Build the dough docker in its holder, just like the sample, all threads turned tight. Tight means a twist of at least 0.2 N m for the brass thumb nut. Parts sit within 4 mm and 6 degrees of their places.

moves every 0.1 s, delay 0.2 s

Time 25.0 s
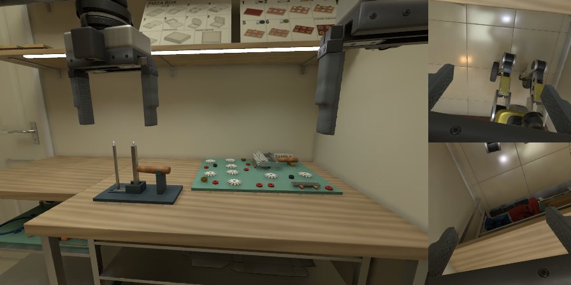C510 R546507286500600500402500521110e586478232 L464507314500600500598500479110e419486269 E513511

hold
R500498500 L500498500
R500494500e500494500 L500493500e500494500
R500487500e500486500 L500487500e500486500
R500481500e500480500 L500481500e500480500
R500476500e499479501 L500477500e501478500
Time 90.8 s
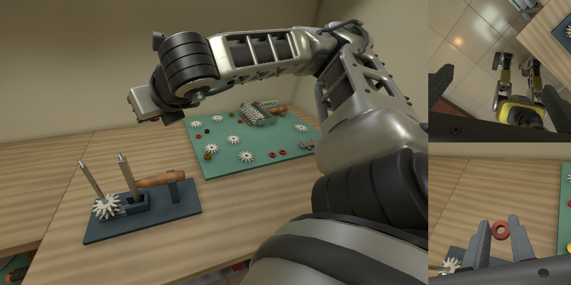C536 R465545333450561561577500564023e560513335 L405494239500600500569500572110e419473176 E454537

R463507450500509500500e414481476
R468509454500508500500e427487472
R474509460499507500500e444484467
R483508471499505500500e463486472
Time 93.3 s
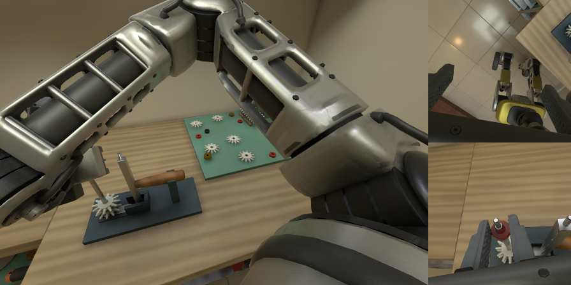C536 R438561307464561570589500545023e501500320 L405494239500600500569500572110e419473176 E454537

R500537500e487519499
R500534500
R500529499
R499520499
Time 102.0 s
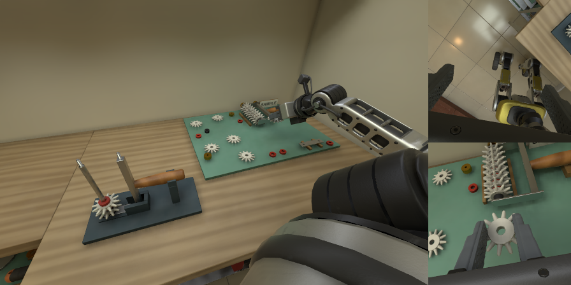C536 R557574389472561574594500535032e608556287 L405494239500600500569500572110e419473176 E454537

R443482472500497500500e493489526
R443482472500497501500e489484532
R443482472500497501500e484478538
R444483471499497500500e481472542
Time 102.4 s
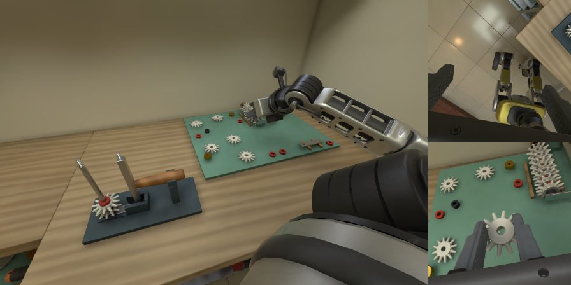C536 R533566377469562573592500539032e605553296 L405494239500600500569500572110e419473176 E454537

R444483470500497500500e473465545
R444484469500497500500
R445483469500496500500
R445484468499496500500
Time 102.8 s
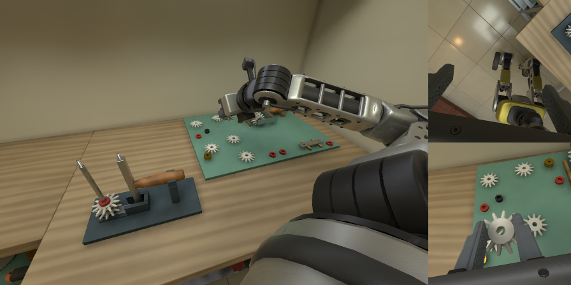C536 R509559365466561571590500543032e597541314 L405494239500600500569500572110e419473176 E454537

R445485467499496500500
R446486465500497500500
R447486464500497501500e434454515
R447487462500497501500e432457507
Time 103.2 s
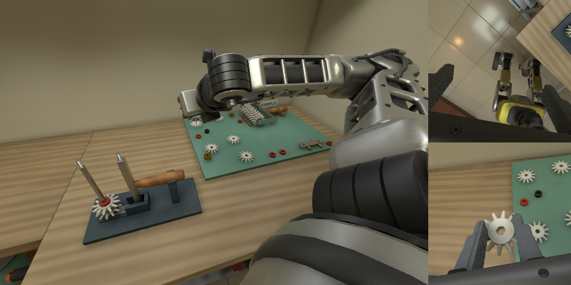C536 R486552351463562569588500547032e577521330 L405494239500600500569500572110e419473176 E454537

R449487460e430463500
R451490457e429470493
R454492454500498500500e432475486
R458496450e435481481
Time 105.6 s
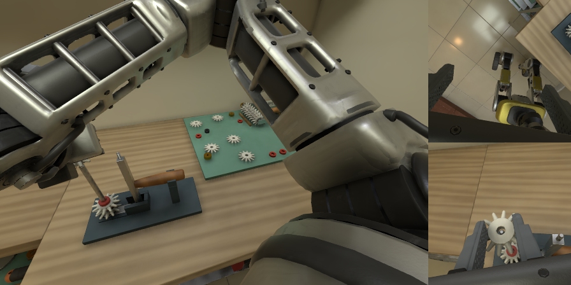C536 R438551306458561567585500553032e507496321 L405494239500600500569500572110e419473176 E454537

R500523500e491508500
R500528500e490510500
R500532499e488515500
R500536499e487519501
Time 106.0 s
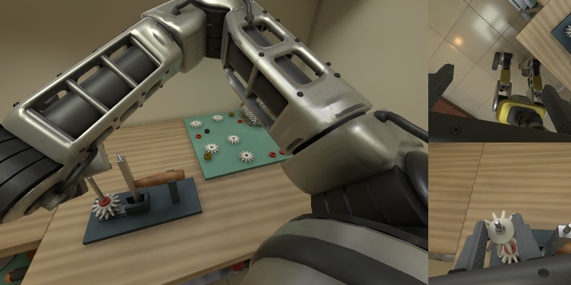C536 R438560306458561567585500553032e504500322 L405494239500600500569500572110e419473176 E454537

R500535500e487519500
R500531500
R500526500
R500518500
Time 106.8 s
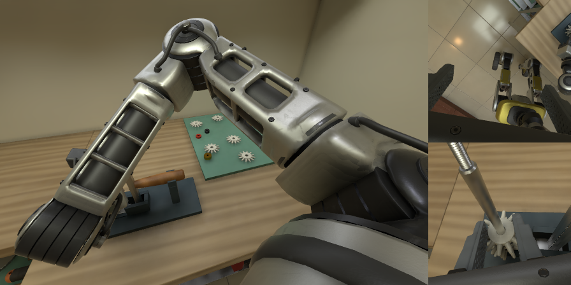C536 R438582306458561567585500553032e496512322 L405494239500600500569500572110e419473176 E454537

hold
R500500500500500500510
R500500500500500500509
hold
hold
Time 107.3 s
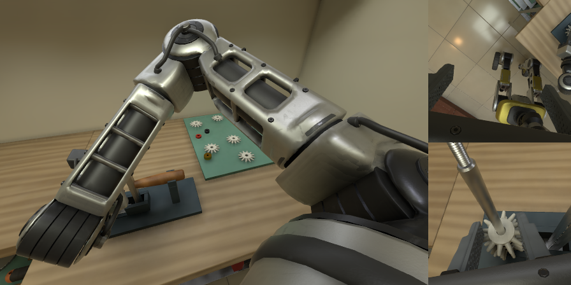C536 R438582306458561567585500553042e496512322 L405494239500600500569500572110e419473176 E454537

R500496499
R500490499
R502480496
R506468492e508479497
R508456488e511472495
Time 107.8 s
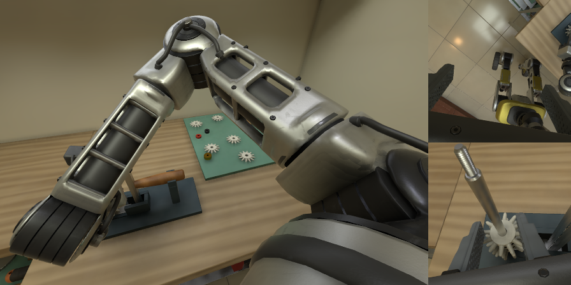C536 R438579306458561567585500553041e496511322 L405494239500600500569500572110e419473176 E454537

R510447485e514469494
R512444491500500500496e522470497
R514445503500499500500e533473504
R518458522
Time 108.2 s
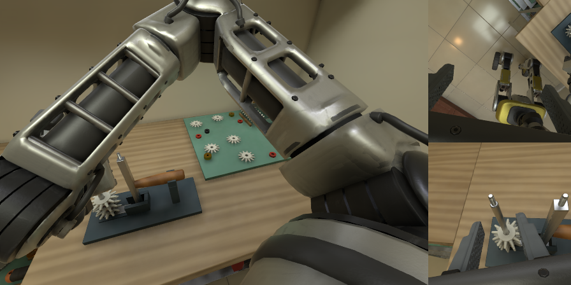C536 R442560301458561567584500554041e501501320 L405494239500600500569500572110e419473176 E454537

R522478540500498500500
R525499552
R526512555500498500500
R526519554500497500500e562527520
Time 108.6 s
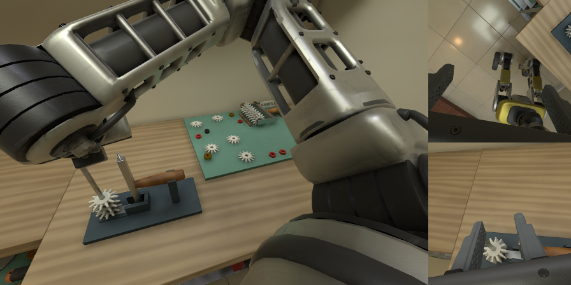C536 R450545312456561565583500556037e519494326 L405494239500600500569500572110e419473176 E454537

R525522553500496500500e562530513
R524524551500495500500e561535508
R524527551500495500500e556534501
R524528551500495500500
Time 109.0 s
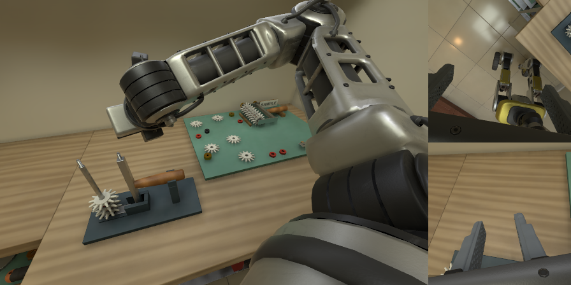C536 R460553335453562563580500560037e545505335 L405494239500600500569500572110e419473176 E454537

R524528550500495500500
R524529550500495500500
R524530549501495500500
R523530549501496500500
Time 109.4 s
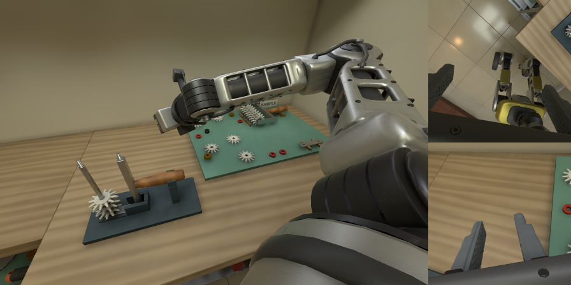C536 R470565357448562559576501566037e568520334 L405494239500600500569500572110e419473176 E454537

R523530548500496500500
R521527544500496500500
R518523537500497501500
R514518529500498501500
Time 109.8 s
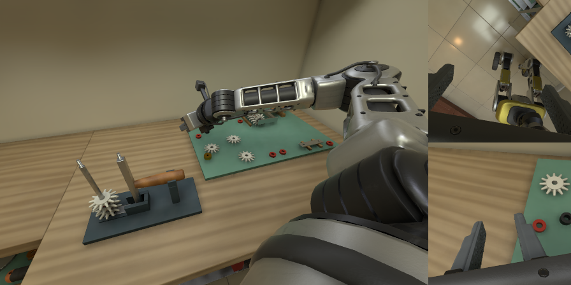C536 R480578378445562556571500570037e578528330 L405494239500600500569500572110e419473176 E454537

R510514522500499500500
R506508514
R503503506
hold
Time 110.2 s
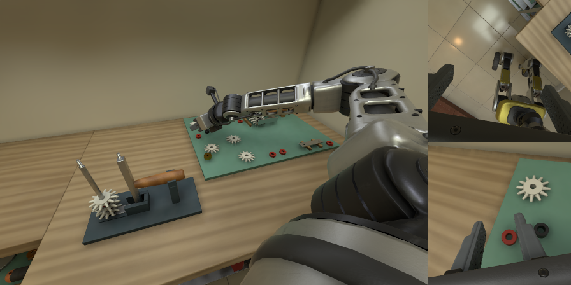C536 R485586389443562554569500572037e579530329 L405494239500600500569500572110e419473176 E454537

hold
hold
R499505500500499500500
R499510499
R500517499
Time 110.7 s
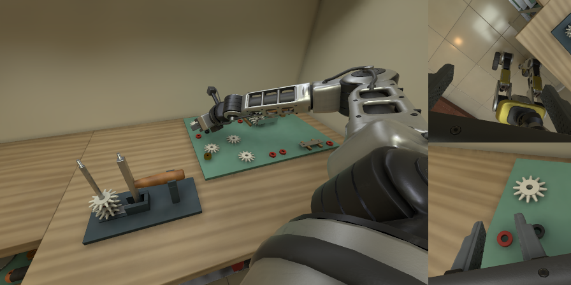C536 R486586390443562554569500572037e579530329 L405494239500600500569500572110e419473176 E454537

R500520500
R500518500
R500513500
R500507500
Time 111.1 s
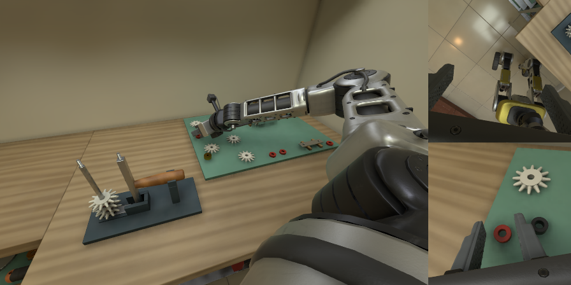C536 R486593390443562554568500573037e577531330 L405494239500600500569500572110e419473176 E454537

R500503500
R500501500
hold
R500500500500500500480
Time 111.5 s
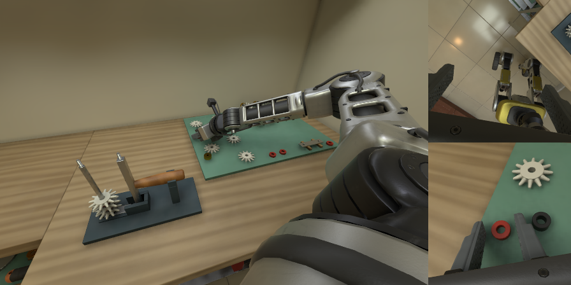C536 R486596390442562554568500573037e576532331 L405494239500600500569500572110e419473176 E454537

hold
hold
hold
R500500500500500500493
hold
R500500500500500500504
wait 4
R500493500
R499485498
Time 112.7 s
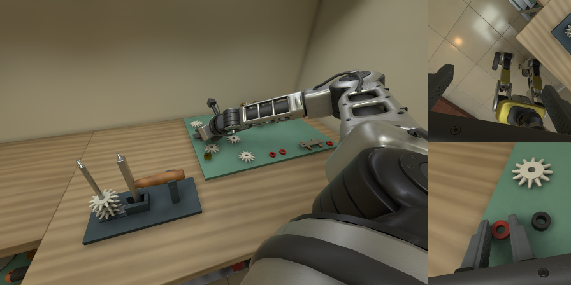C536 R486596390442562554568500573023e576532331 L405494239500600500569500572110e419473176 E454537

R496473491500501500500
R491464483500502500500
R485459473500503500500
R481458464500504500500
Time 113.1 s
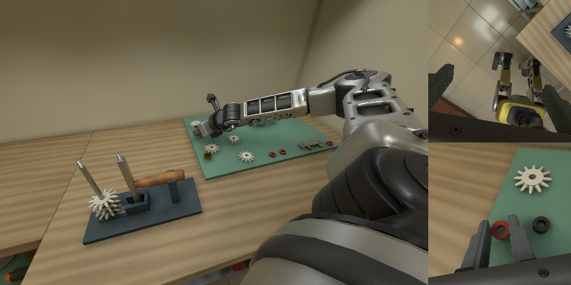C536 R485590388443562554569500573023e578531330 L405494239500600500569500572110e419473176 E454537

R478457459500505500500
R477458457500505500500
R477460455500505500500
R476462454500506500500e469475512
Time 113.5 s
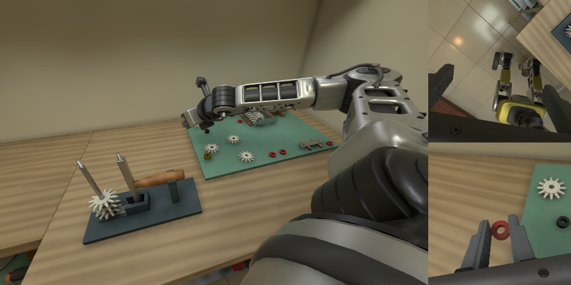C536 R478572374446561557573500568023e578529330 L405494239500600500569500572110e419473176 E454537

R475464453500506500500e461470512
R474466452500506499500
R474470449499506499500
R473474448500506500500
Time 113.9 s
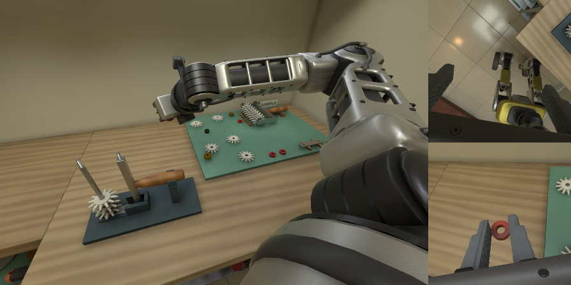C536 R468555355451561562578500562023e566520334 L405494239500600500569500572110e419473176 E454537

R472479446500506500500e435465494
R472485445500505500500e433467487
R471493444500505500500e431473481
R472502445500505500500e431482475
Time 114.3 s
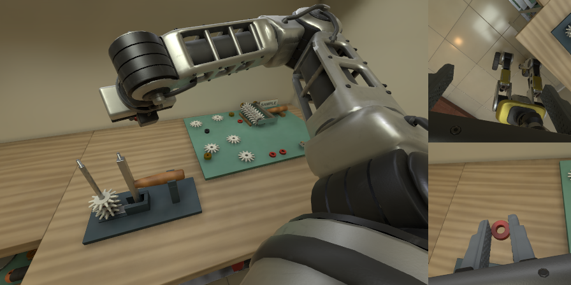C536 R457544332457562566584500555023e541506335 L405494239500600500569500572110e419473176 E454537

R474511450500504500500e438489473
R479515458499503500500e451487469
R486514471499503500500e467489475
R491510483
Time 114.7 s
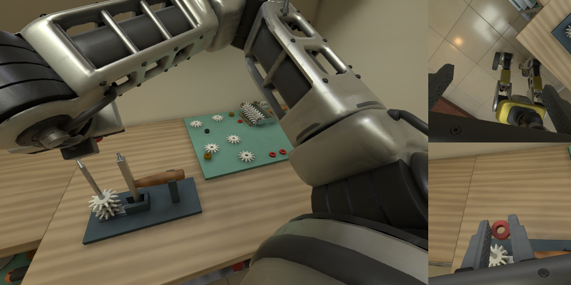C536 R446544310462561569587500549023e513497325 L405494239500600500569500572110e419473176 E454537

R496506493
R499502498500500500500
hold
hold
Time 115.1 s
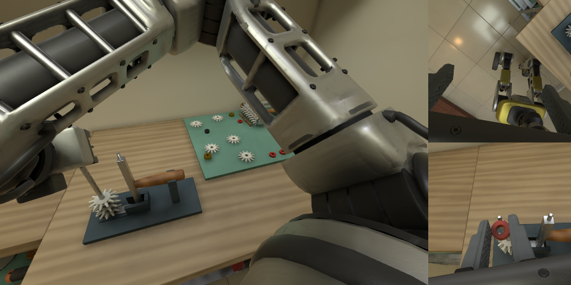C536 R441549301464562570589500546023e503495318 L405494239500600500569500572110e419473176 E454537

R497500505
R495501509
R494502511
R494502511
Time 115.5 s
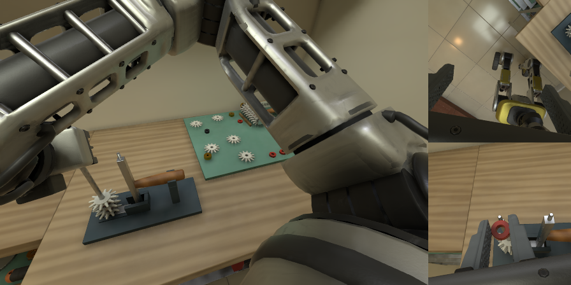C536 R441549301464562570589500546023e503495318 L405494239500600500569500572110e419473176 E454537

R496502508
R497502505
R498506502
R499510501
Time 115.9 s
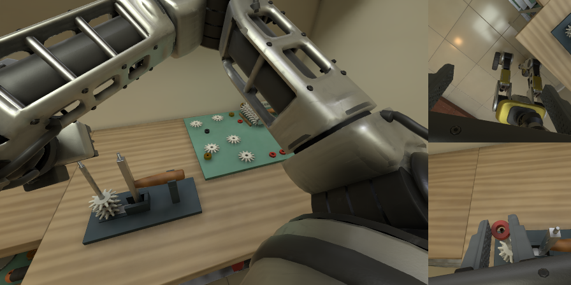C536 R439550305464562570589500546023e504496320 L405494239500600500569500572110e419473176 E454537

R500513500
R500515500
R500521500
R500528500
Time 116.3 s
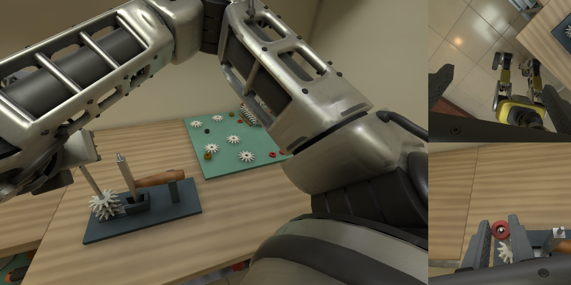C536 R438553306464562570589500546023e503498320 L405494239500600500569500572110e419473176 E454537

R500536500
R500540500e487519500
R500539499e487519499
R500534499e489517499
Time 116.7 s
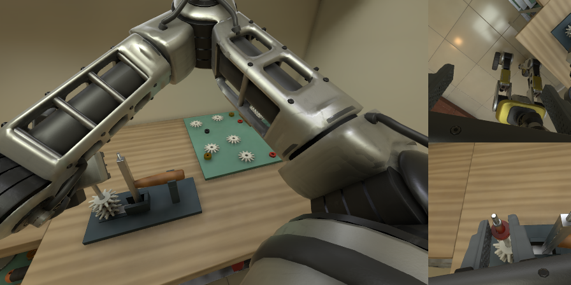C536 R438565306464562570589500546023e499504321 L405494239500600500569500572110e419473176 E454537

R500524500
R500514500
R500506500
hold
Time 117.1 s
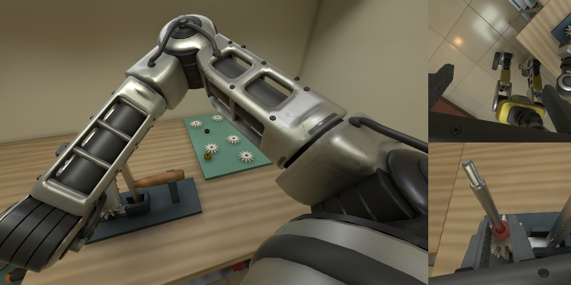C536 R438579306464562570589500546023e494511320 L405494239500600500569500572110e419473176 E454537

hold
R500500500500500500510
hold
hold
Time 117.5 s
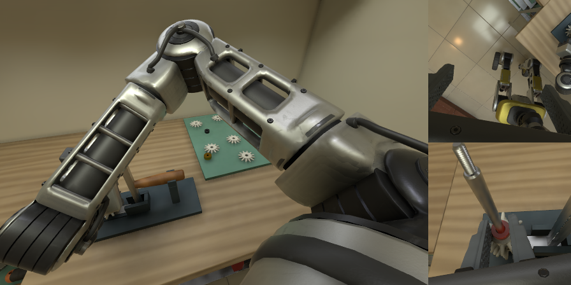C536 R438580306464562570589500546023e494512320 L405494239500600500569500572110e419473176 E454537

hold
R500498500
R501493499
R502486497
R506475488
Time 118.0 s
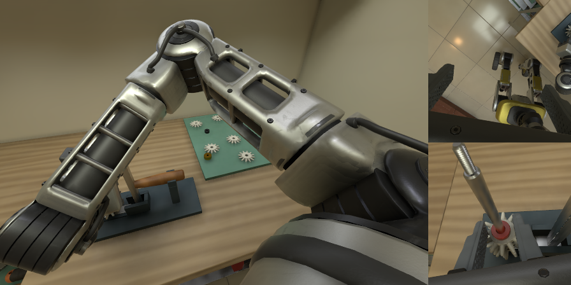C536 R438580306464562570589500546033e494512320 L405494239500600500569500572110e419473176 E454537

R509464482500500500521
R503454488500499500500
R495450502500498500500e518472499
R489454524500498500500
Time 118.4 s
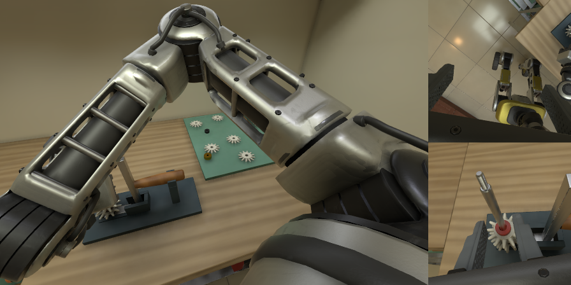C536 R440570302463562570589500546044e496507319 L405494239500600500569500572110e419473176 E454537

R489463542500497500500
R501476553500497500500
R517488557500497500500
R531499554500496500500e563510526
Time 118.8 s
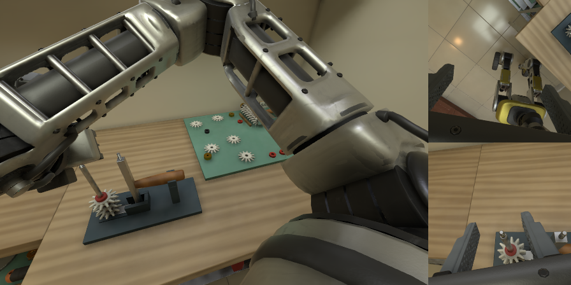C536 R437551310461562568587500549054e507498323 L405494239500600500569500572110e419473176 E454537

R538507550500495500500e568515522
R542513546501492500500e574523517
R544517542500490500500e579531510
R546519539500489500500e581536500
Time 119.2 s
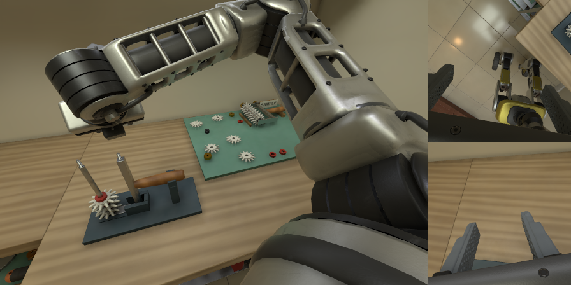C536 R448550333457562566584500554054e532502333 L405494239500600500569500572110e419473176 E454537

R547520537500490500500e578539490
R547521536500491500500e574541481
R548523535500491500500
R549524534500491500500
